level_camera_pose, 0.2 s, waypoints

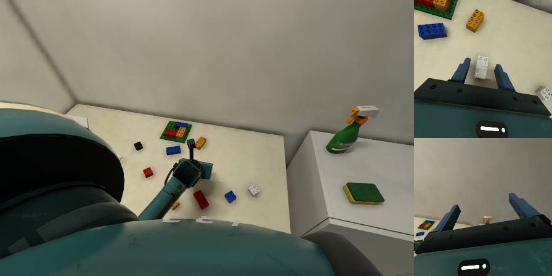R 431 21 150, 10 7 99, 95 -30 -8, 110. L -24 591 393, 15 75 65, 98 0 -22, 55. Base. Head 33 48. Camera 1401, 0 74 67, 100 0 0
R608505287510507599595470492110 L494648348515575565598500478055 B500500500 E500500

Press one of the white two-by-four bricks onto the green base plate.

L494650348515575565598500478055
